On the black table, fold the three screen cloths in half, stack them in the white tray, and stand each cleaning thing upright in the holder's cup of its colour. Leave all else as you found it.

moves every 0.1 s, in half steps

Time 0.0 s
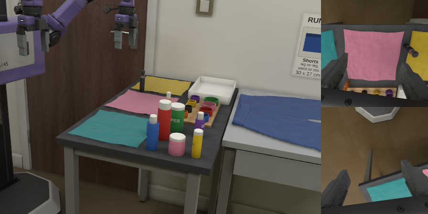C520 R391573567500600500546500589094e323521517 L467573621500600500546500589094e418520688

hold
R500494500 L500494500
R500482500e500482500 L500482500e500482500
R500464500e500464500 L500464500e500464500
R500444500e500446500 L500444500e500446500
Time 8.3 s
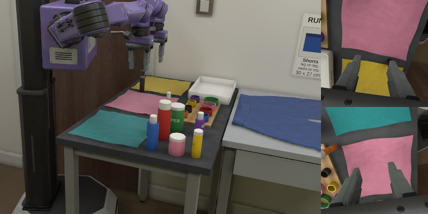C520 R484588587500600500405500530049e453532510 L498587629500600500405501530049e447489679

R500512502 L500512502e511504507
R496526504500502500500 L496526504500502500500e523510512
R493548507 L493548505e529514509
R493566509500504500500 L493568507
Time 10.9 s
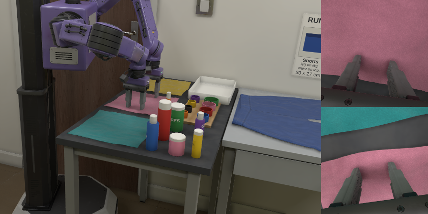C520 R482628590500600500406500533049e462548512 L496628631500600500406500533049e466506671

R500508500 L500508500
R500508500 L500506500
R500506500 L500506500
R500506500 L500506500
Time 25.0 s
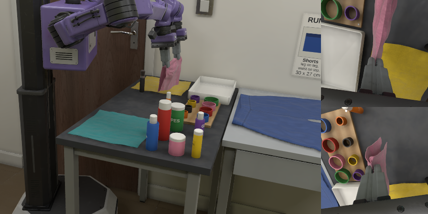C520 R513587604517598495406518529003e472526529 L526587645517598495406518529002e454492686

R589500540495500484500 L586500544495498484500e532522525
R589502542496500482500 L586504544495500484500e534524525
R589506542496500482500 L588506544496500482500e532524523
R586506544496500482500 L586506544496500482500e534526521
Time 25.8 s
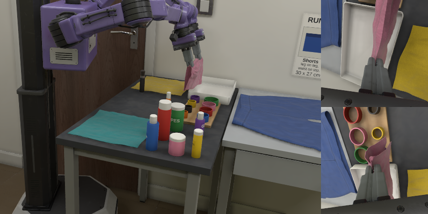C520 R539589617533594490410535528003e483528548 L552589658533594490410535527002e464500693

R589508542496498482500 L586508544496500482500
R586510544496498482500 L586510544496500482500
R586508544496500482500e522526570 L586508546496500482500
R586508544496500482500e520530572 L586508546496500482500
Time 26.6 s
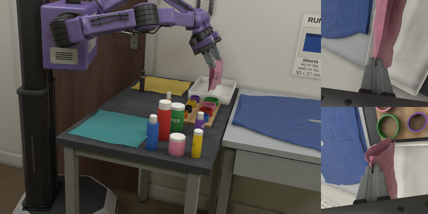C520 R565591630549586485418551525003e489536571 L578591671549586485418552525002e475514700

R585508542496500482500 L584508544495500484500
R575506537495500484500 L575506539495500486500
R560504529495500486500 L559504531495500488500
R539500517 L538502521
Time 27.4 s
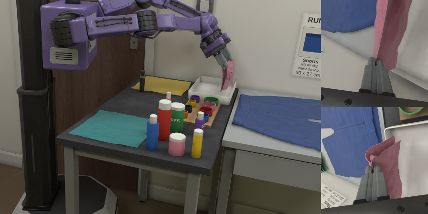C520 R579593637558580483424560524003e488543588 L592593679557580482423560523002e481526703

hold
hold
R502506498 L502506498
R504512496 L504512498
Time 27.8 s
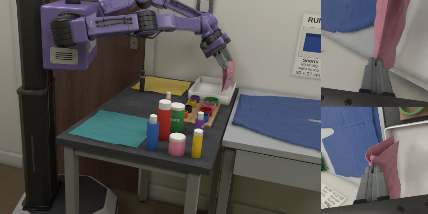C520 R580593637558580483424560524003e488543588 L592593679557580482423560523002e481526703

R508524497 L506524497
R510532497 L510530497
R512538497500498500500 L512536497
R510538497 L510540497
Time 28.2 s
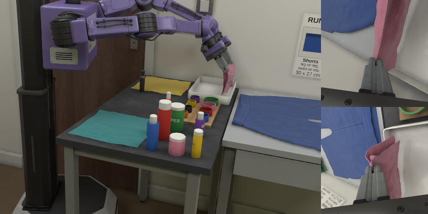C520 R581597637558580483424560523003e488545590 L593597678557580482423560523002e483529702

R504538496 L504540498
R496538500 L496540500
R486534503500500502500e503516490 L486534505
R475530506 L475530508502500500500
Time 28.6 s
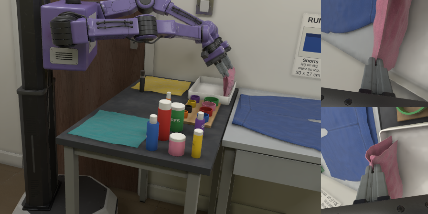C520 R581603637558580483424560523003e488548590 L594603678557580482423560523002e484532702

R467526509500500504500 L467524511502500502500
R465524509500500504500 L463522511
R463522511 L463520513502498504500
R463522511502500504500 L463522513e492480519
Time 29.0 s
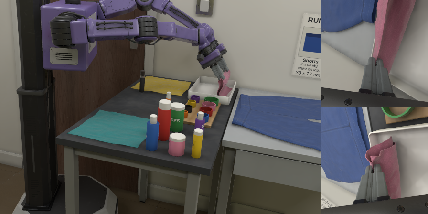C520 R576607638556581483422559523003e489548587 L589607680557581483423559523002e482528704

R463524511502500504500 L465524513502500504500e490482517
R463524511501500506500 L465526511501500506500e493486515
R465524511 L465526511
R465524509501500506500 L465526511501500506500
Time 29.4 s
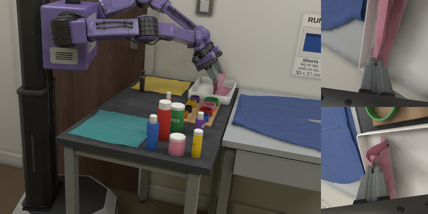C520 R571610640554582484421557523003e489548585 L583610681554582484421557524002e481526706

R465526509 L465526511
R465528509501500506500e503508492 L465526509501500506500
R467530509501500506500e503512494 L467528509503500506500
R467530509501502506500 L467530511503500506500
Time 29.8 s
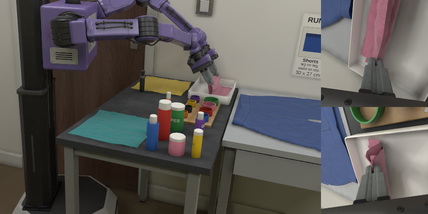C520 R566614641552584485419554524003e489548583 L578614683552584484420554524002e480524707

R469530509501500506500 L469532509503500506500
R469532509 L471532509
R471532507502500504500 L471532509502500504500
R471534507502500504500 L471532509502500504500
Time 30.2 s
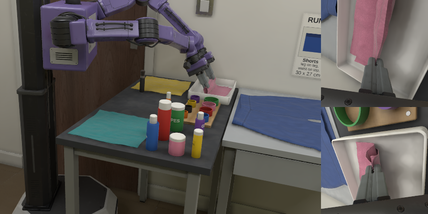C520 R561619643550586485418552524003e489549583 L574619684550586486418552525002e479523707

R473532508 L471532509
R473532508 L473532510
R475528508500500502500 L475528508
R479522506 L481522506
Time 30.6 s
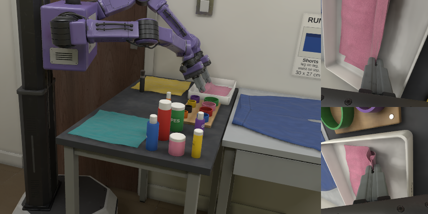C520 R557624644549586486417551525003e490550583 L569624686549586486417551525002e479523708

R486514503
L494506501
hold
hold
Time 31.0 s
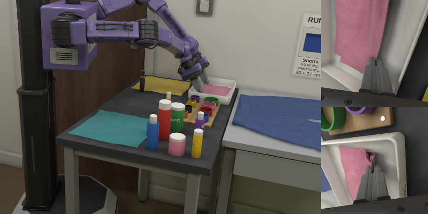C520 R555626644548586486417550524003e490551583 L568626686549586486417551525002e479523708

hold
R500500500500500500527 L500500502500500500528
hold
L500500500
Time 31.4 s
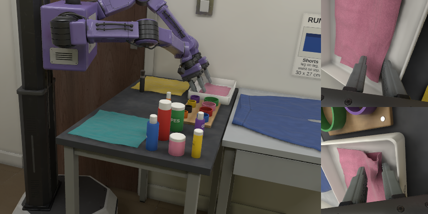C520 R555626644548587486417550525030e490551583 L568626686549586486417551525030e479523708

hold
R498498500 L498498500
R494490501e502502496 L494490501
R488478503 L488478503500500502500
R479462506500502500500 L479462506
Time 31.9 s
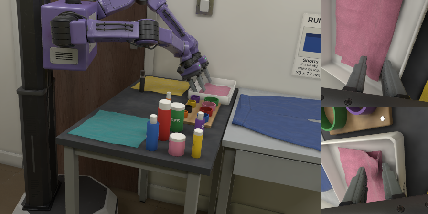C520 R554624644548587486417550524030e490551583 L567624686548586486417550525030e479522708

R471448507500502500507 L473446508500500502507
R467438511502502504500 L467438511500500504500
R465432513501500506504 L463434511501500506503
R463432513503500510500e497462488 L463434511503500510500
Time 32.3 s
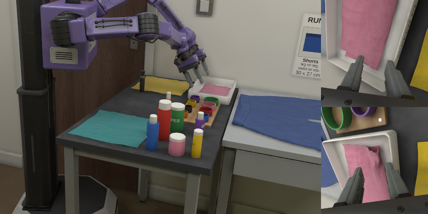C520 R550615646546587486416549525041e490545581 L562615688547587486416549525040e474515710

R463432511505500514503e497464488 L463432511505500514503
R463432511505500516500e495468486 L463432511505500516500
R463434511505500516500e495468490 L463434511505500516500
R467442511505500514500e497474494 L467442509505500514500
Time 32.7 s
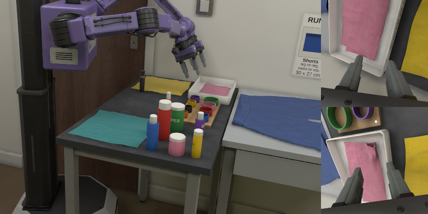C520 R544605648539591488413541527044e489540579 L557605689540591488413541526043e469507711

R473454508503500510500 L473454508503500512500
R484472505 L484470505
R492486501 L492484501502500504503
R496494502500500502500
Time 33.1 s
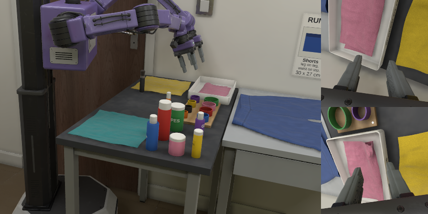C520 R541601649536593489411538527044e489537578 L554600690536593489411538527046e465504712

hold
hold
hold
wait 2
R486500503502500504500 L486500505502500504497e495500512
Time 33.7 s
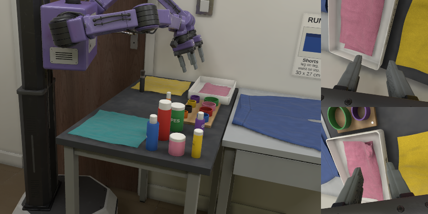C520 R541600649536593489411538527044e488537579 L554600690536593489411537527046e465504711

R469502509503500510500 L469502509503500510500e489494513
R444502517506500519500 L444502517504500518500e481488514
R426504524508500525497 L424504523506500525500
R411504526509500529500 L411504528507500529500
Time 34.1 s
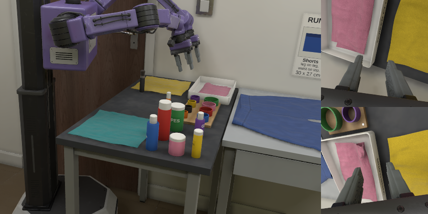C520 R535601651529595491409530528044e488536578 L548601692529595491409530527043e463502713

R405506530509500531500e500500498 L403506528509500531496
R405510530509500533500e502506500 L403510530509500531500
R405516530509500531500e504512502 L403516530509500531500
R409524528507498529500e504516502 L405524530509498529500
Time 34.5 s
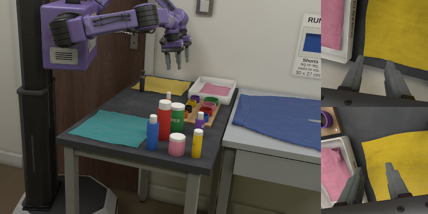C520 R521602655514599496405514529041e489537578 L533602696514599495405515528039e459499714

R415530529506498525497e504522504 L409530528508498527500
R428532524506498521500e504520504 L422532523506498521500
R442528519505498516500e503520506 L440528519505498516500
R465518511 L461518511
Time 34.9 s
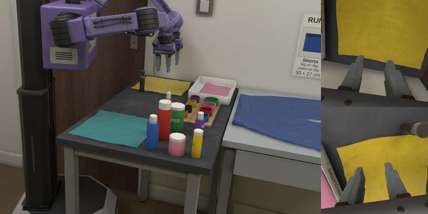C520 R509606659502600499404502528038e489539578 L521606700502600499404503528039e457497714

L479510506
R492504501
hold
hold
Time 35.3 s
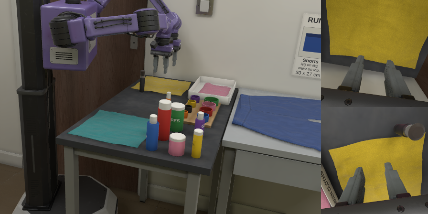C520 R507608660500600500404500528038e489540578 L518608701500600500404500527039e457497714

hold
R500510500 L500510500
R500522498 L500522498
R500540498 L500540498
R502552498 L502552500
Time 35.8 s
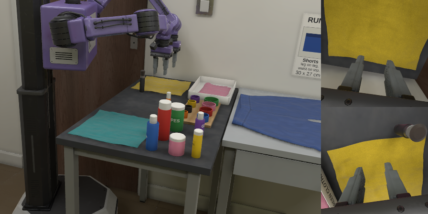C520 R507610659500600500404500528038e489541579 L518610701500600500404500527039e458498714

R500562498 L502562500
R500566498e504538502 L502566500
R500568498e504542504 L500568500
R500566498e502540500 L500566500
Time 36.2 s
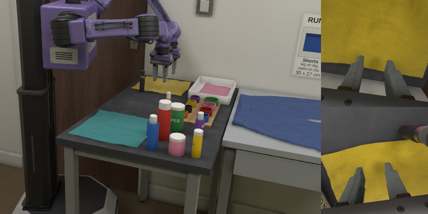C520 R507620659500600500404500528038e490546579 L519620701500600500404500527039e464503713

R500558498e502534504 L500558500
R498548498e502530502 L500546500
R498530500e500518500 L500530500e516518501
R498516500 Le508510503
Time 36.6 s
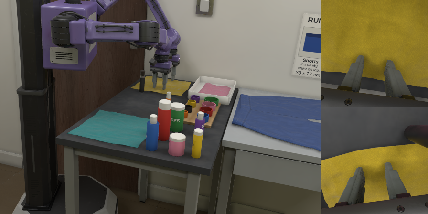C520 R507627659500600500404500528038e490551580 L519627701500600500404500527039e468507712

hold
hold
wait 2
R500502500 L500502498
R500504500 L500504498
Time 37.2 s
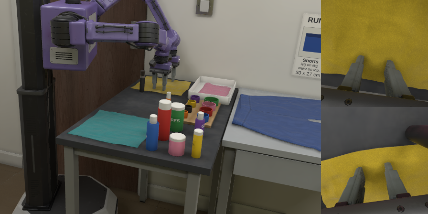C520 R507629659500600500404500528038e490552580 L519629701500600500404500527039e468507713

R500508500 L500506498
R500508500 L500506500
R500508500 L498508500
R500508500 L498508500
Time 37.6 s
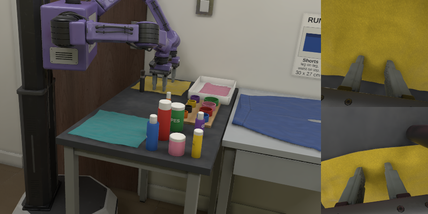C520 R507630659500600500404500528038e490552580 L519630701500600500404500527039e469508712

R500508500 L498508500
R500508498500500500495 L500508500500500500493
R500510498
R500510498500500500494 L500506500
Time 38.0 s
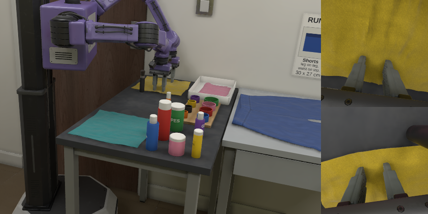C520 R506630659500600500404500528033e490552580 L518630701500600500404500527033e469508712

R500508498
R502508498500500500494 L500506500500500500494
hold
R502506498500500500494 L500506500500500500494
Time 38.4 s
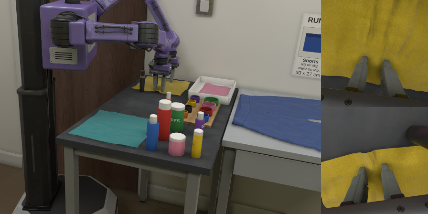C520 R506630659500600500404500528022e490552580 L518630701500600500404500528022e469508712

hold
R502506498498498500493 L502504500500500502494
hold
R502508498498500500495 L502506500500498500494
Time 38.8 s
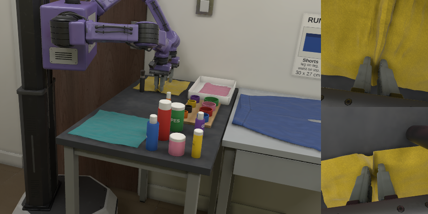C520 R506630659500600500404500527016e490552580 L518630701500600500404500528016e469508712

R502506498500500500500
hold
R502508498
R502508498500500500496 L500506500500500502497
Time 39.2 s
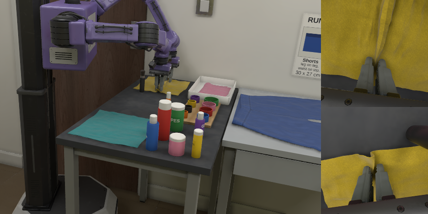C520 R506630659500600501404500527006e490552580 L518630701500600500404500527006e469508712

L500506500500500502497
R502506498 L500506500500500502495
hold
L500506500500500500500
hold
R502508498
hold
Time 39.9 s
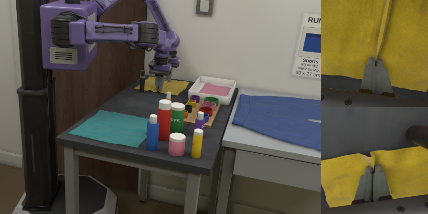C520 R506630659500600501404500527006e490552580 L518630701500600500404500527002e469508712

hold
R502506498
hold
hold
hold
R502508498
hold
hold
R502506498
hold
hold
hold
R502508498
hold
hold
R502506498
hold
hold
R502508498
hold
hold
R502506498
hold
L500508500
hold
R502508498 L500506500
hold
hold
hold
R502506498
hold
hold
hold
R502508498
hold
hold
R502506498
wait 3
R502508498
hold
hold
R502506498
hold
L500508500
hold
R502508498 L500506500
hold
hold
R502506498
L500504500
R502502498 L500502500
R502498498 L500498500
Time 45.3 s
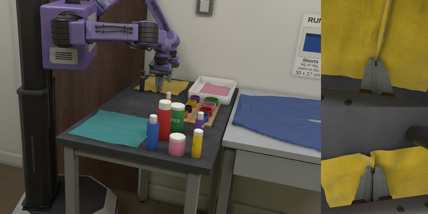C520 R506630659500600501404500527006e490552580 L518630701500600500404500527002e469508712

R502494498498500500495 L500492500
R500486500 L500484500
R498468500 L500468500
R498452500 L500452502
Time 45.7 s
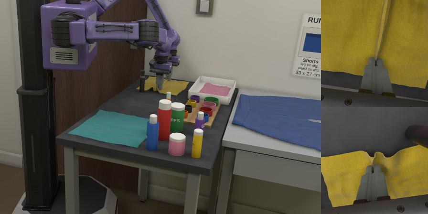C520 R507628659500600500404500527002e490550580 L518627701500600500404500527002e468507712

R498440500e499468492 L500440502
R500436500e499470494 L500436500
R500434498 L500434500
R500432498 L500434500500502502500
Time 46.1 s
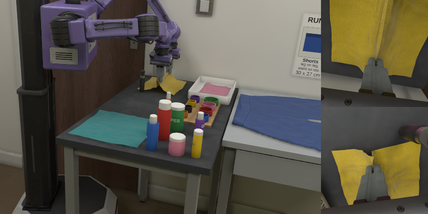C520 R507618659500600500404500527002e490546579 L518618701500600500404500527002e463502713

R502432498 L502432500
R502432498 L504434498
R506434497498500498500e494466497 L508434499498500498500e467476511
R512434495496500496500e494468497 L512434497498500496500e467478511
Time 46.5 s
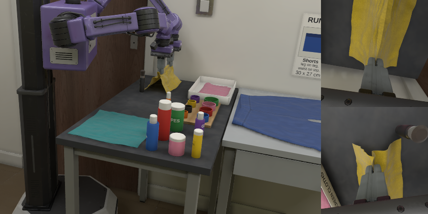C520 R507609659500600500404501527002e489539578 L519609701500600500404500528002e458498713

R519436494497502494500 L518436496497500492500
R523438492497502492500 L523438494497500490500
R523448492497502492500 L525448492
R519458492497500492500 L521458492499500492500
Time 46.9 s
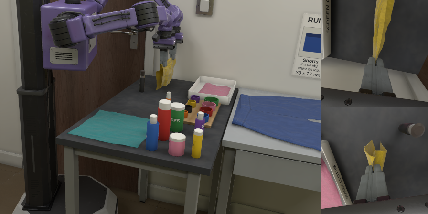C520 R510600658504600498404504528002e488534578 L522599700504600498404505528002e453495715

R512474495 L514474495
hold
L504494500
hold
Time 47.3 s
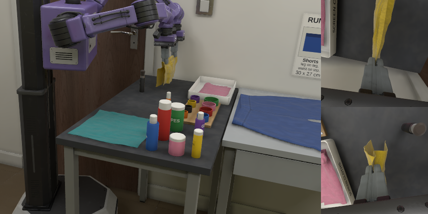C520 R512596657507600498404507528002e487532578 L524596699506600498404507528002e452494715

hold
hold
R512494495498500498500 L512494497498502496500
R527486490499502494500 L527488492499502494500
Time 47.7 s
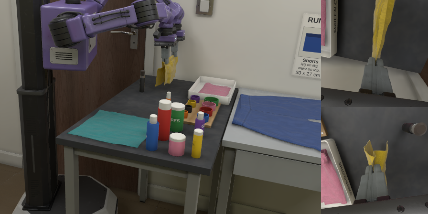C520 R512596657507600497404507528002e487532578 L524596699507600497404507528002e452494715

R548476484497502488500e498492498 L547478486497502488500
R564470480495502484500e498494496 L566470480497500484500
R577466475496502482500 L579466475496500482500
R583464473494502479500 L585464473494502479500
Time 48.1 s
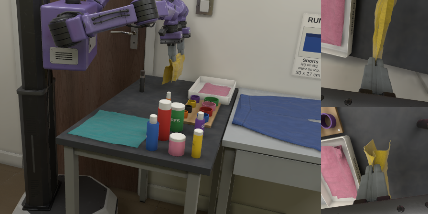C520 R522592654515599496405515528002e487531578 L534591696514599496405515528002e454495714

R585468473494502479500 L587468474494502479500
R587472474494500479500e500498504 L589474474494502477500e529522494
R589482472494500477500e502506504 L591482472494500477500e535526493
R593488470494500477500e504512504 L593490472494500477500
